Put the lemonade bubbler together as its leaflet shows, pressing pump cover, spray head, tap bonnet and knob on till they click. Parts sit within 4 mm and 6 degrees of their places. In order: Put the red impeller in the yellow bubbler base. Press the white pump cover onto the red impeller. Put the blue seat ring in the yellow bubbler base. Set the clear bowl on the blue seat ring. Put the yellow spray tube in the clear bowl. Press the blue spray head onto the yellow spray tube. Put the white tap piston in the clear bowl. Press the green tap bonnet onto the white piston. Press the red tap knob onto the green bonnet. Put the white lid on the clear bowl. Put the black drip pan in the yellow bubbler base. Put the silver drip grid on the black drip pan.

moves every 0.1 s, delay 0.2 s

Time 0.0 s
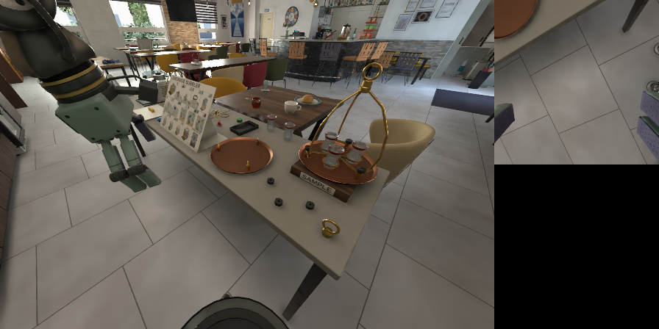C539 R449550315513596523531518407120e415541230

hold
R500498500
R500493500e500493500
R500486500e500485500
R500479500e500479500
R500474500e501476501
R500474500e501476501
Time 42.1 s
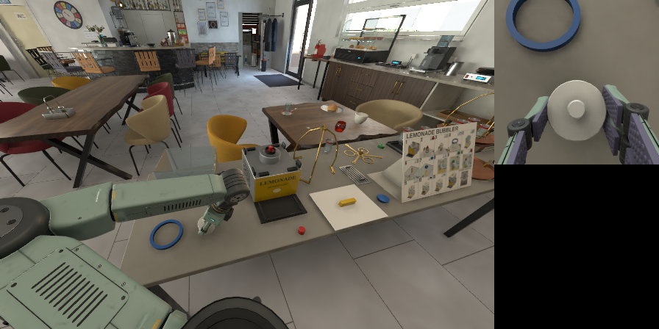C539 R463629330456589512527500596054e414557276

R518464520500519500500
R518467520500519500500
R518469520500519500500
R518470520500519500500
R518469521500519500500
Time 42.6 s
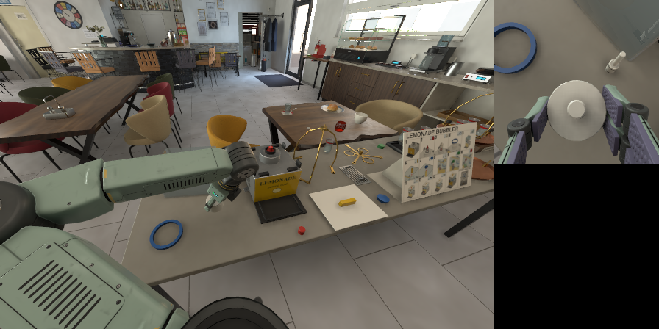C539 R472610340462589526556500583054e418549277

R519469521500519500500
R520470521501519500500
R522472521501519500500
R523472522501519500500e507501515
R525473523500519500500e509500517
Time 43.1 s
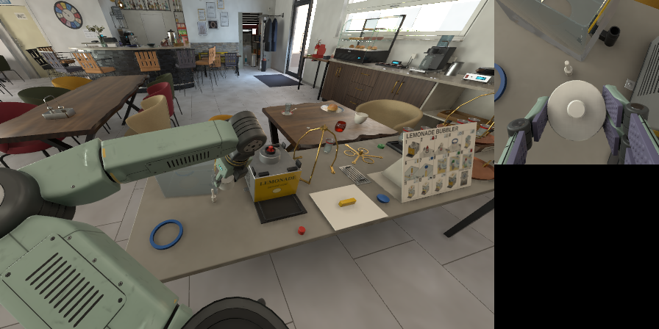C539 R482594351473589537581500559054e421545281

R527475524500519500500e511500519
R531477526501519500500e515498522
R534479528501519500500
R536482529501519500500
R537485530500520499500
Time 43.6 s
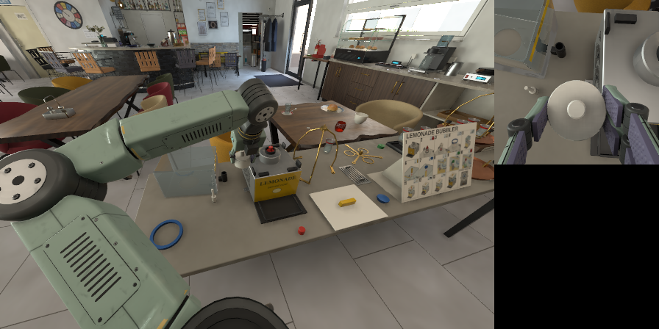C539 R496581363487589544596500528054e427545290

R536490529500519499500
R535494529501519499500
R531499526501517500500
R525504521501514500500
R516509513501509500500
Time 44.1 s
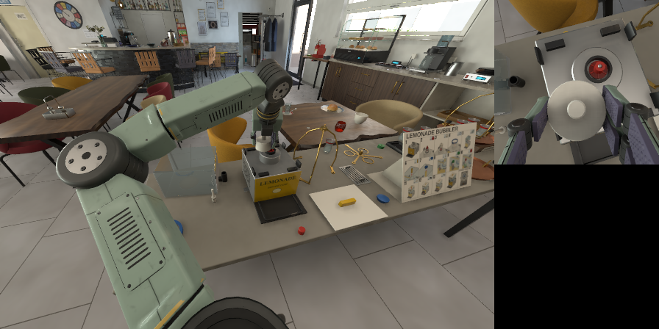C539 R515575378503589545600500494054e438545304

R507512506501504499500
R502510502
R500506501
R500503500
R499502499
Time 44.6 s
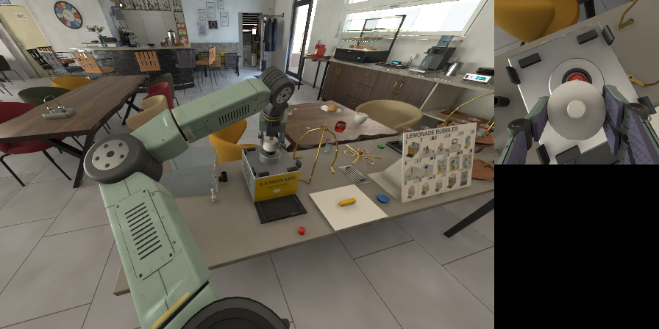C539 R521580383509589545598499482054e442549309

hold
hold
hold
R503503512
R505506523500500501500
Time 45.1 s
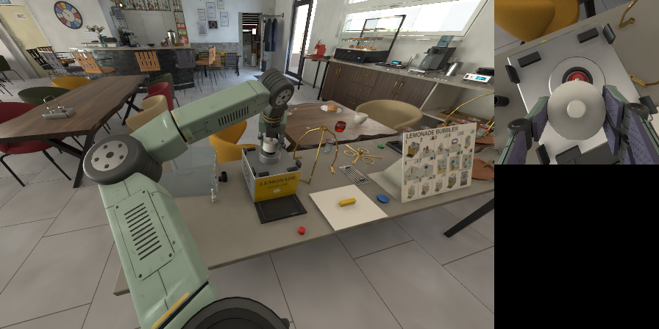C539 R521580383509589545598499482054e441550309

R506510525
R504512519
R502513511
R501513504
R501510500
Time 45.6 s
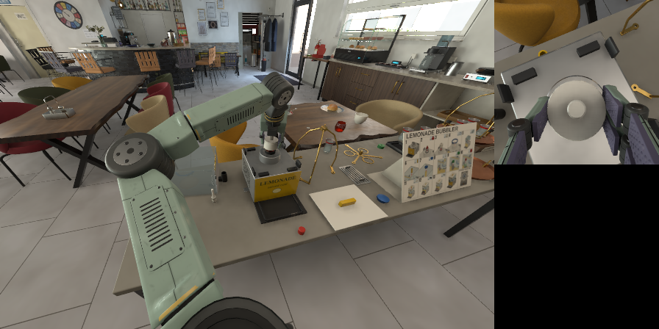C539 R523585393508589545598500483054e446551314

R500508499
R500506500
R500505500
R500503500
hold
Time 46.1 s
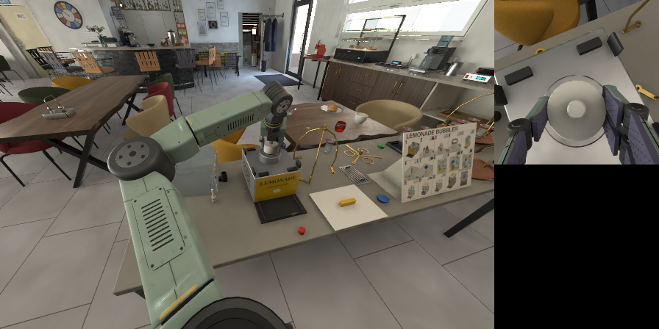C539 R523590393508589545598500482054e446554314

hold
R500505501
R500511501
R501512502
R501515502
R501518503
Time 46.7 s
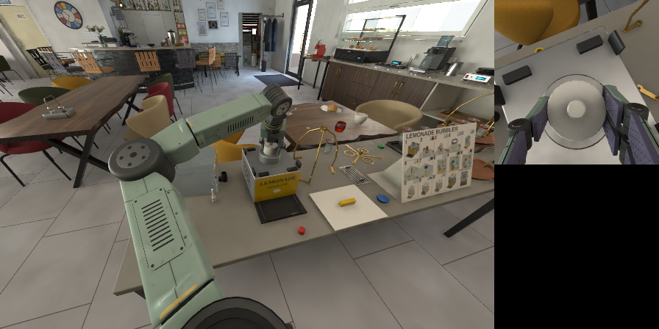C539 R523591393508588546598500483054e445555315

R501519504
R501520504
R501519504
R501514503
R501509501
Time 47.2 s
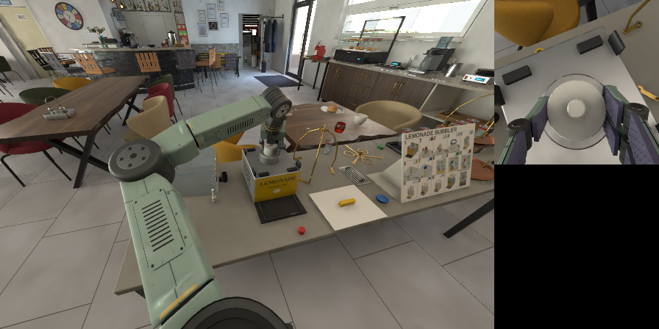C538 R523592394508588547598500483054e445555315

R501505501
R501501500
R501499500
R501498500
hold
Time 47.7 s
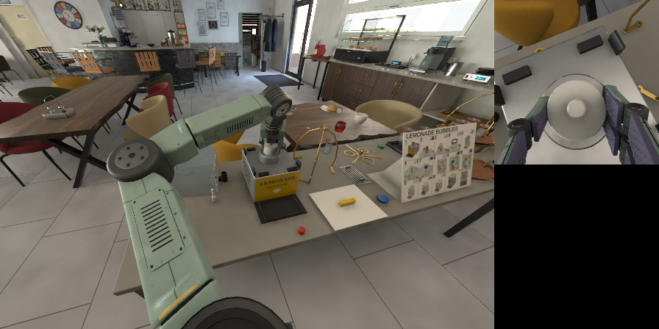C539 R523591393508588546598500483054e445555314

hold
R501500500
R501501500499501500520
hold
hold
R500501500
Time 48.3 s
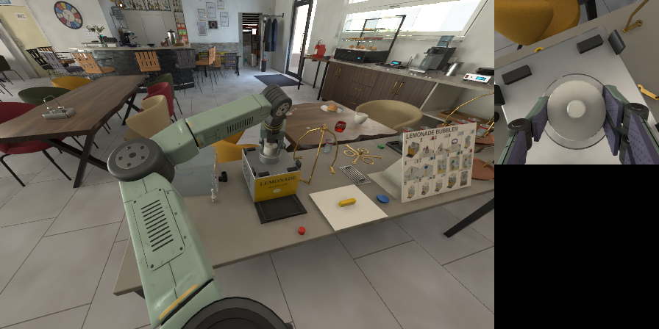C539 R523591393508589546598500482055e445555314

hold
hold
hold
hold
R500485500e503496500
R498470499e504491499
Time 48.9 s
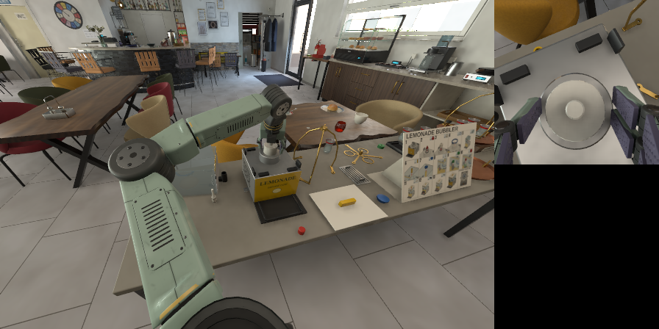C539 R523591393508589545598500482074e445555314

R488464491
R475471482
R463489475
R456506471500499500500
R454517470499498500500
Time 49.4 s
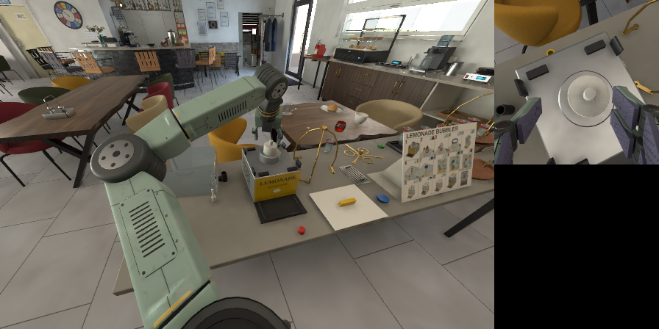C539 R516578388508589546598500482074e443550311

R453520470499496500540
R454520471497494500540
R454521471496491501540
R453522471496488501540
R452522472495486500534
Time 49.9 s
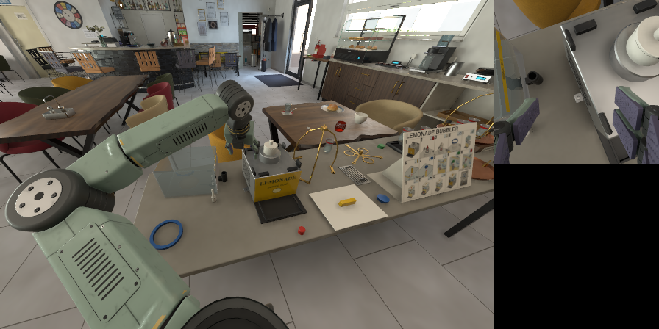C539 R492586373505589545599500489082e423556292

R452523472495485499500e480513463
R455523472495485499500e483514465
R456524471495484499500
R455524470494484499500
R457524470494484499500
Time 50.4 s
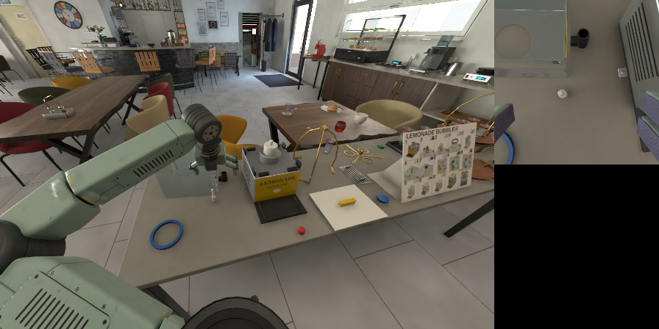C539 R468598358496592538599499514120e412562272

R456524469495484499500
R456524469495484498500
R457524470495484498500
R458525471495485499500
R458526471495485499500
